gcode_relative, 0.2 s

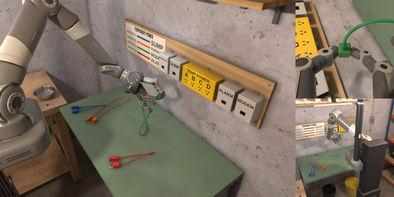R 684 12 284, 58 -69 -43, -19 40 -90, 18, tips 0 -23 175, 30 97 175, 0 18 177, -30 94 176. Camera 150 -733 887, 44 70 -57, 84 -54 -1

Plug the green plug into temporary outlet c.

G91 G1 X-5.8 Y-41.4 Z17.8 A-5.8 B-2.5 C0.3 S3.2
M100 (index) 0.0 -2.8 1.1
